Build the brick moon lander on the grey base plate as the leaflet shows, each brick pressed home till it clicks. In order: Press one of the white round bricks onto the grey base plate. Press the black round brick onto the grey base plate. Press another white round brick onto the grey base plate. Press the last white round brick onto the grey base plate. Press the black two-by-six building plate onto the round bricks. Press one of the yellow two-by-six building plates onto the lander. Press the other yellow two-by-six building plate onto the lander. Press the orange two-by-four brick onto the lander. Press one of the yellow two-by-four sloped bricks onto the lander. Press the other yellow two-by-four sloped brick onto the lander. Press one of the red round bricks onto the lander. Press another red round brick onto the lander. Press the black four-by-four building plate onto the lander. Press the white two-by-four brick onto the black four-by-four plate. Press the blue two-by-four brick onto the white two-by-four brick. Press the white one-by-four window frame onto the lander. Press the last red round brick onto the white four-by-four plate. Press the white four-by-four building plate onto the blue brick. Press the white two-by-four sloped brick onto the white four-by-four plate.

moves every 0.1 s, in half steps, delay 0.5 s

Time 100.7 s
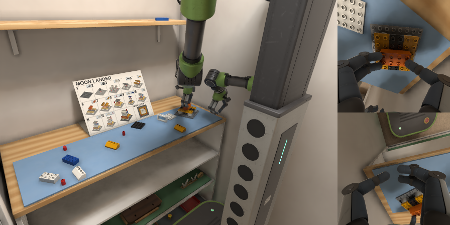C526 R579635538500600500415500448014t500484630i512515631m488515631e632564478 L537637568500600500542500591044t500531629i512470631m488470631e526557469

hold
L498538483494500501500
hold
hold
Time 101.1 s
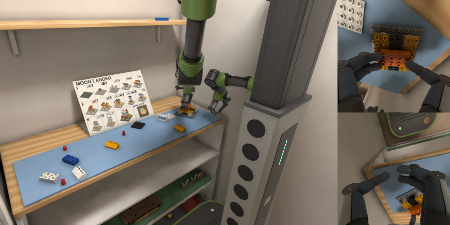C526 R579635537500600500415500448014t500484630i512515631m488515631e632564478 L537638567500600500542500591044t500531628i512470630m488470630e526556470

hold
L499518489497500499500t500494500i500505500m500505500
L500502496500500500500t500498500i500502500m500502500
L499498498t500501501i500499500m500499501
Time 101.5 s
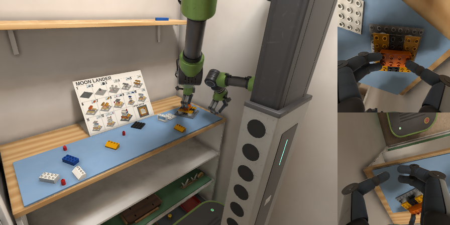C526 R579635537500600500415500448014t500484630i512515631m488515631e632564478 L537638567500600501542499591044t500531627i512470629m488470629e526556470

R498498501 L499494498t500502503i500498503m500498503
R496498502500498500500 L501484497i500497503m500498503
R488498508500494500500 L499474494t500502503
R472502521500484500500 L490466485m500499501
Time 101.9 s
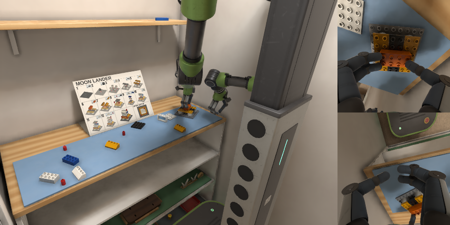C526 R579635537500600500415500448014t500484630i512515631m488515631e632564478 L537638567501600501542499591044t500531627i512470629m488470629e526557469

R454506537502474499500 L477462471500502500500t500496499i500504499m500504499
R441516547502466499500 L452472444500504500500t500489499i500512499m500511499
R439522548501466502500 L429484417500506500500t500489499m500511499
R452522538501472502500 L408496392500506500500t500487499i500512499m500513499
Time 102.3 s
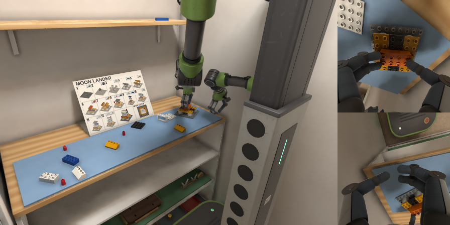C526 R579635538500600500415500448014t500484630i512515631m488515631e632564478 L537637568500600500542500591048t500533630i512467632m488468631e526557468

R468516525501482502500 L397498379500506500500t500498499i500502499m500502499
L391498371t500496498i500503499m500503499
L390500369t500498500i500502500m500502500
L390504369498500501500t500497500i500503500
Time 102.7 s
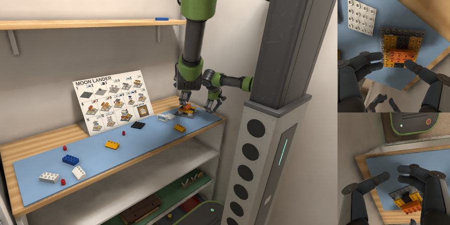C526 R570637545500600500425500434014t500484630i512515631m488515631e625566483 L530632560500600501544499590033t500525630i512476631m488476631e524561459

R499500498 L391508371498496501500t500496499i500503499m500503499
L389518372498494501500t500500501i500501500m500500501
L392526373498492501500t500498500i500502500m500502500
L398532381498490501500t500499501i500502501m500502501
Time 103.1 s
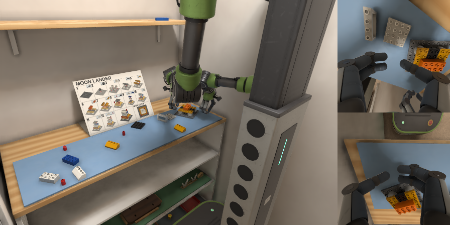C526 R566639549500600500430500428014t500484630i512515631m488515631e622567485 L513631540500600501546499589022t500519628i512480630m488481630e521567440

L412534396498490501500t500498500i500501500m500501500
L436528425498490501500t500500501i500502500m500501500
L461520453i500501500m500501500
L481510476
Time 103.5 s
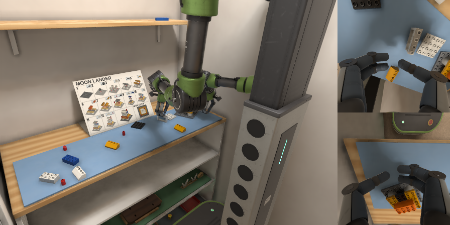C526 R566639549500600500430500428014t500484630i512515631m488515631e622567486 L494634520501600501544499590018t500517629i512483630m488483631e524568426

hold
hold
hold
hold
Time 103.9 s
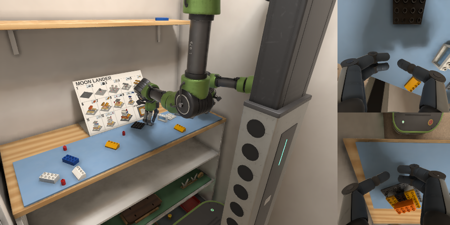C526 R566639548500600500430500428014t500484630i512515631m488515631e622567486 L482639505501600500539499592015t500516630i512485630m488484631e527568422

hold
hold
R503500501
L503500501
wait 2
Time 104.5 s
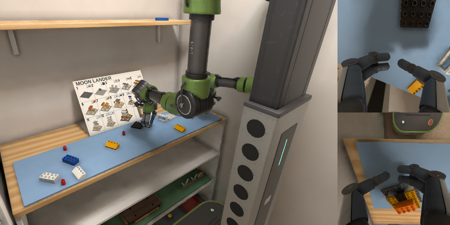C526 R566639549500600500430500428014t500484630i512515631m488515631e622567486 L481639504500600500539500592015t500516630i512485630m488485631e527568421

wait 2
B500503500
B500512500
B500525500
B500538499
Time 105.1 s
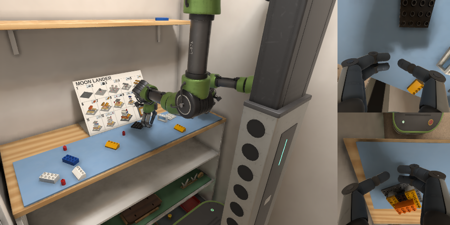C526 R566639549500600500430500428014t500484630i512515631m488515631e622567486 L482639505500600500539500592015t500516630i512485630m488485631e527568421

L491500491 B500549499
R494496492 B500556499
B500560499
B500561499
B500558499
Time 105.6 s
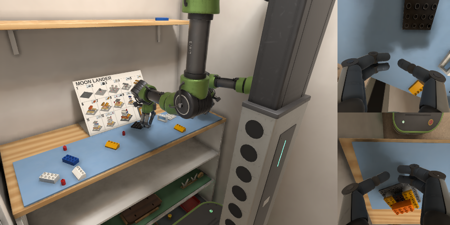C526 R562640545499600500430499428014t500484630i512515631m488515631e615567480 L477639501500600499539501592015t500516630i512485630m488485631e520568415

B499552499
B499544500
B500533500
B501521500
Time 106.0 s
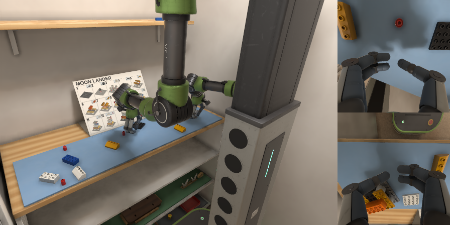C526 R542639529500600500430500429014t500484630i512515631m488515631e596567463 L457639485501600500539500592015t500516630i512485630m488485631e500568400

hold
hold
hold
hold
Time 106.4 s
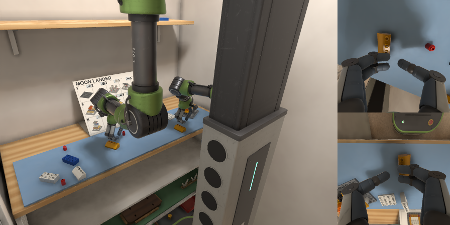C526 R527639516500600500430500429014t500484630i512515631m488515631e583567453 L442639472501600500539500592015t500516630i512485630m488485631e488568389

hold
hold
hold
hold
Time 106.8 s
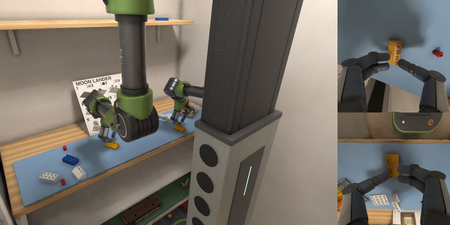C526 R523639513500600500430500429014t500484630i512515631m488515631e579567449 L438639469501600500539500592015t500516630i512485630m488485631e483568386

hold
hold
R504502503
R503506505
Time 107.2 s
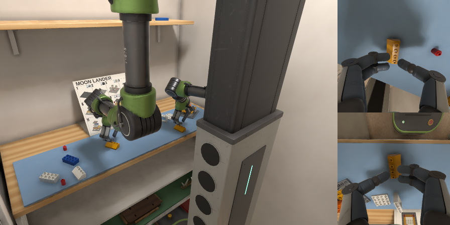C526 R524639513500600500430500429014t500484630i512515631m488515631e579567450 L439639469500600500539500592015t500516630i512485630m488485631e484568386

R501514506500498500500
R501520506
R502526504
R503526501
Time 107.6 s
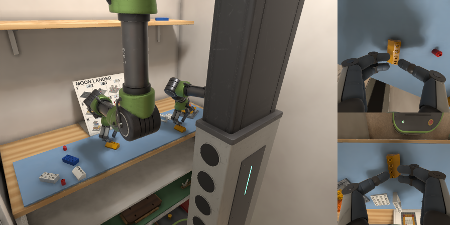C526 R524639513500600500430500429014t500484630i512515631m488515631e579567450 L439639469500600500539500592015t500516630i512485630m488485631e484568386

R502522499
R502514499
R501508497
hold
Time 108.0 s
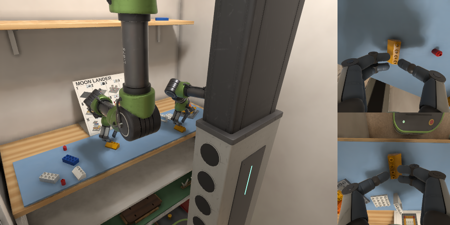C526 R524642514500600500430500428014t500484630i512515631m488515631e578567450 L439639469500600500539500592015t500516630i512485630m488485631e484568386

hold
Rt500505500i500495500m500496500
Rm500495500
Rt500506500i500495500m500495500
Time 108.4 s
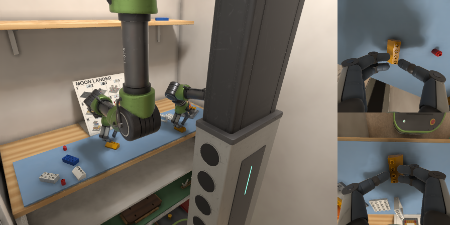C526 R524645515500600500430500428014t500484630i512515631m488515631e577567451 L439639469500600500539500592015t500516630i512485630m488485631e484568386

Rt500506500i500494500m500495500
Rt500506500i500495500m500495500
Ri500494500m500495500
Rt500501499i500499499m500499500
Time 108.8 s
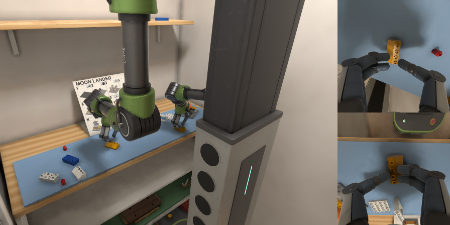C526 R524646514500600500430500428008t500487630i512512631m488512631e577567451 L439639469500600500539500592015t500516630i512485630m488485631e484568386

Rt500504497i500497497m500498498
Rt500506495i500495496m500496497
Rt500507495m500496497
Ri500494496m500495497
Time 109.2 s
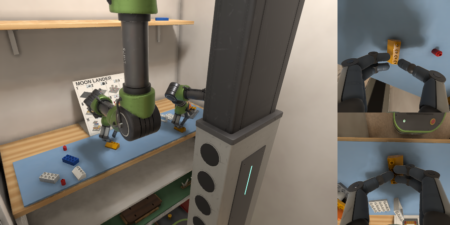C526 R524645514500600500430500428000t500492631i512508632m488508631e577567451 L439639469500600500539500592015t500516630i512485630m488485631e484568386

Rt500506496i500494497m500496498
Ri500495497m500497498
R502496504500504500500
R503488510500508500500
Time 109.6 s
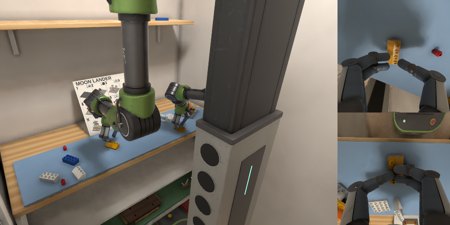C526 R524646514500600500430500428000t500492630i512508631m488508631e577567451 L439639469500600500539500592015t500516630i512485630m488485631e484568386

R505474533500524500500
R507456563500544500500
R513440601502568499500
R517430632501586497500
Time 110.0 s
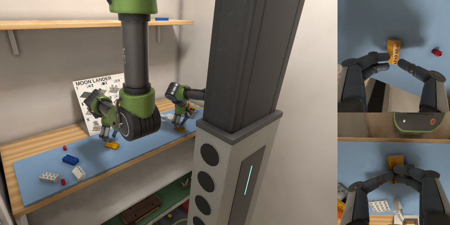C526 R524645515500600500430500428000t500492630i512508631m488508631e577567451 L439639469500600500539500592015t500516630i512485630m488485631e484568386

R519426658502594499500
R515426674506592504500m500496498
R515436678509588504500t500507496i500494497
R518452670507584505500
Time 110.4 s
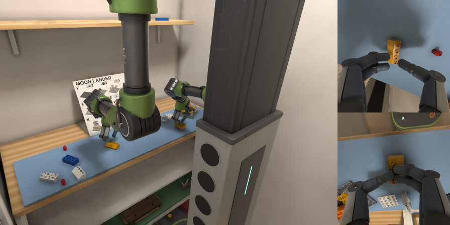C526 R525640523499600500417499444000t500492630i512508631m488508631e571568454 L439639469500600500539500592015t500516630i512485630m488485631e484568386

R520472647504576503500t500505497i500495498
R518490612501562502500m500497498
R515514566496546497500t500506496i500495497m500496498
R512540523491532496500t500507496i500494497
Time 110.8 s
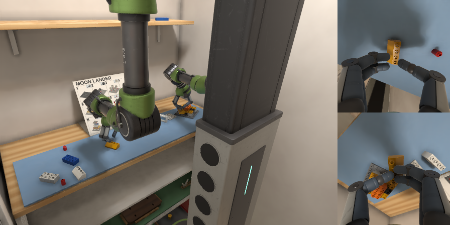C526 R527629550498600503400499493000t500492630i512508631m488508631e557566475 L439639470500600500539500592015t500516630i512485630m488485631e484568386

R509550496488518495500t500505496i500495497m500497498
R505546488
R503530492496504497500
hold
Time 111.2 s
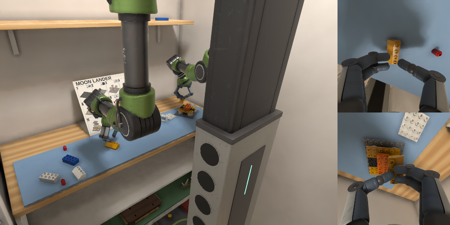C526 R529626570498600504404497528000t500492630i512508631m488508631e550560493 L439639470500600500539500592015t500516630i512485630m488485631e484568386

R501506497500500500500
hold
hold
hold
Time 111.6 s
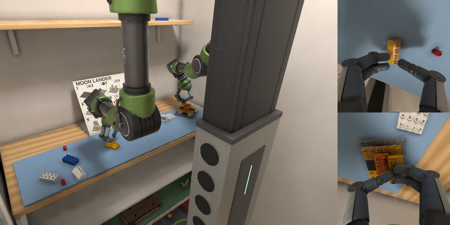C526 R531634571501600499408502539000t500491630i512508631m488508630e548555502 L439639469500600500539500592015t500516630i512485630m488485631e484568386

R499500498499500498500 L500508500
R499504498 L501518502
R499506498 L500528504
R501506497 L501532502501498502500
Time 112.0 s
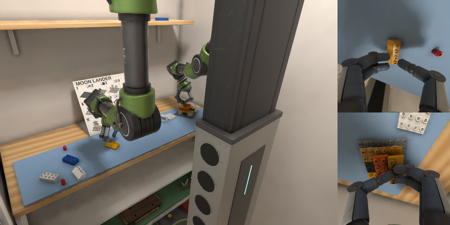C526 R531635571501600499408502539000t500491630i512508631m488508630e547555502 L439639469500600500539500592015t500516630i512485630m488485631e484568386

L500526500
R503502496 L501518497t500495500i500504500m500504500
R503502496 L501510497500500500500i500505500m500505500
R503504496 Lt500494500i500505500m500505500
R501504497 Lt500494500i500505500m500505500
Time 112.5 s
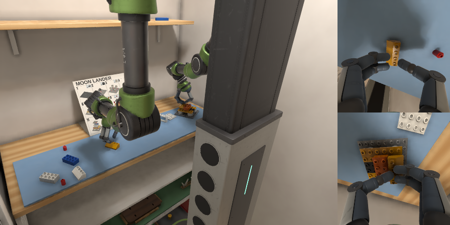C526 R531636571502600498408503539000t500491630i512508631m488508630e547554503 L439642470500600500539500592015t500516630i512485630m488485631e483568387

R501506497 Lt500494500i500505500m500505500
R501510497 Li500505500m500505500
R499514498 Lt500499499i500501500m500501500
R499518498497500499500t500507497m500497499 Lt500497497i500502498m500502498
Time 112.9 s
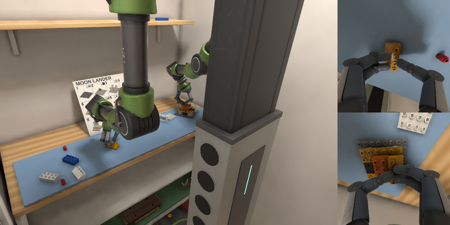C526 R531637571502600498408503539000t500491630i512508631m488508630e547554503 L439645470500600500538500592007t500512630i512488631m488488631e483568387

R498522496t500507497i500494498m500496499 Lt500494495i500503497m500503497
R496526497m500495498 Lt500493495i500504497m500504497
R496530497
R496532497i500494497 Lm500505497
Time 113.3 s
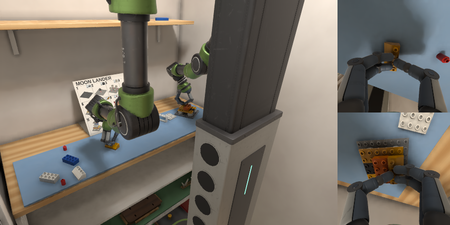C526 R531637571502600498408503539000t500491629i512508631m488508630e547554504 L439645470500600500539500592000t500508631i512492632m488492632e483568387

R497534495
R497534495
hold
hold
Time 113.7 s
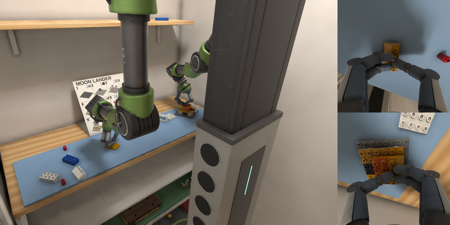C526 R531638571503600497408504539000t500491628i512508630m488508630e546552506 L439645470500600500539500592000t500508630i512491631m488492631e482568387

hold
hold
hold
L499500507
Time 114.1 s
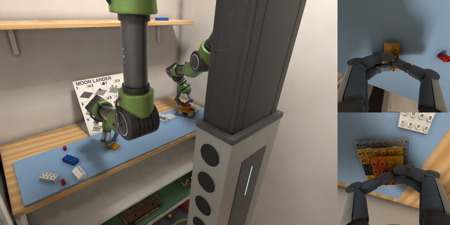C526 R531639571503600498408504539000t500490627i512508629m488507629e545552507 L439645470500600500539500592000t500508630i512492631m488492631e482568388

hold
L499502507
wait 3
R498516496t500507499i500496499m500497499 L500496500500504500500
R501500497500500500500t500502500i500498500m500499500 L504488494500512500500
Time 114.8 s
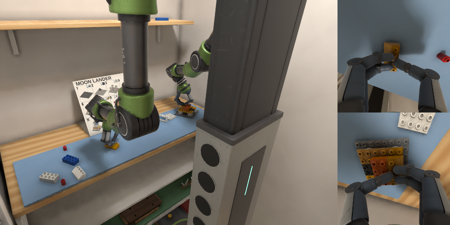C526 R531639571503600498408504539000t500490627i512508629m488507629e545552507 L439645470500600500539500592000t500508630i512492631m488492631e482568388

R502496499t500499500i500501500m500501500 L511474477500532500500
R500494500t500498500i500502500m500502500 L518462455500554500500
R499484498t500496500i500504500m500504500 L528454430500576500500
R499472494i500504500m500504500 L533450419500588500500
R491464487504496503500i500504500m500505500 L535458418499590498500
R473462478504488504500t500496501i500506501m500506501 L530470427499582498500
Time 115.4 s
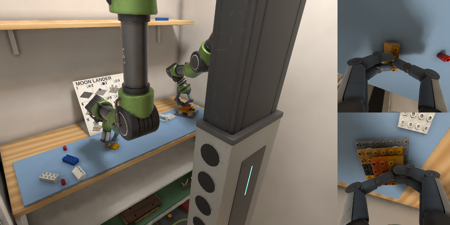C526 R531638571503600497408504539000t500490627i512508630m488507629e546553505 L439645470500600500542500591000t500508630i512492631m488492631e483568387

R440472461509476509500t500494502i500508501m500508501 L522486446499560498500
R410484440513466512500t500494502 L512494465499538498500
R387494418511458513500 L504500482
R378498400508456512500
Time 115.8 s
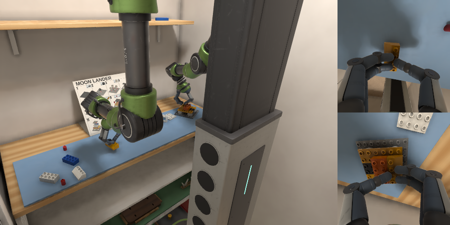C526 R530636571503600498408504539007t500487627i512511630m488511629e547555503 L443637459499600501575500566000t500508630i512492631m488492631e487568382

R375500388503454510500
R376500383500454509500 L501500497498502501500
R378500382497454508500
R380500381497456508500 L502500499
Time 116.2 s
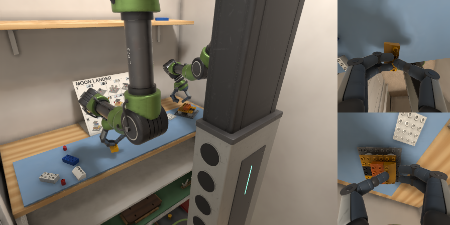C526 R520632564499600503404498526020t500481629i512518631m488518630e546560492 L446635451500600501592500538000t500508630i512492631m488492631e489567381

R380500381496456506500 L502500499500500500500
R381502378496456506500
R381510378494456505500
R383520378493458504500
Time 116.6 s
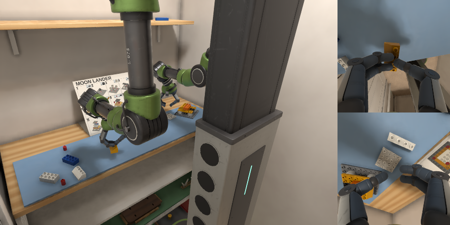C526 R500632547492600504400492500022t500480629i512519631m488519630e544562481 L446635450500600500593500536000t500508630i512492631m488492631e488567381

R382532380493458504500
R384538384494460505500
R388540393495464507500
R402538406495468507500
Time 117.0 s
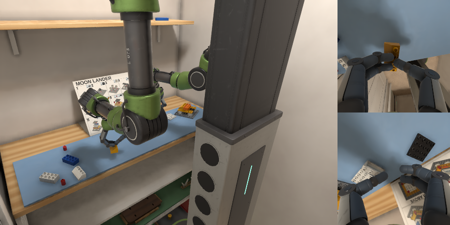C526 R482632530489599501403490479022t500480629i512519631m488519630e541563477 L447635450500600500593500536000t500508630i512492631m488492631e488567381

R428530433496478506500
R456520457497486504500
hold
hold
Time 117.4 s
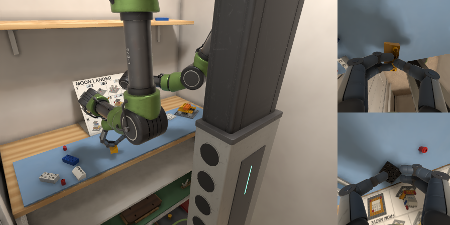C526 R462636510488599495411487456022t500480629i512519631m488519630e531560473 L446635450500600500593500536000t500508630i512492631m488492631e488567381

hold
hold
hold
R502500499
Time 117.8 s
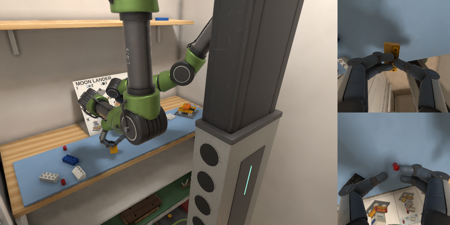C526 R449642497487599491419484444022t500480629i512519631m488519630e520555471 L446635450500600500593500536000t500508630i512492631m488492631e488567381

L504498498
L504498496
hold
hold
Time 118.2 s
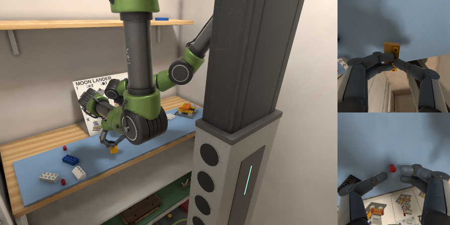C526 R448642496486599490419483443022t500480629i512519631m488519630e519554471 L446635450500600500593500536000t500508630i512492631m488492631e488567381

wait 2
R503508501499500503500
R502518504
R502528504
R501530502
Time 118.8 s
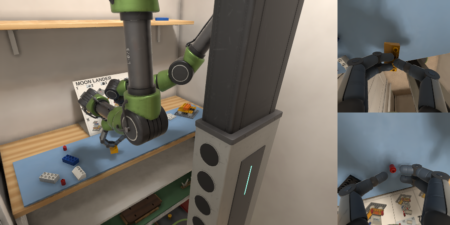C526 R447642496486599490419483443022t500480629i512519631m488519630e519554471 L447635450500600500593500536000t500508630i512492631m488492631e489567381

R502524499
R502518499
hold
hold
hold
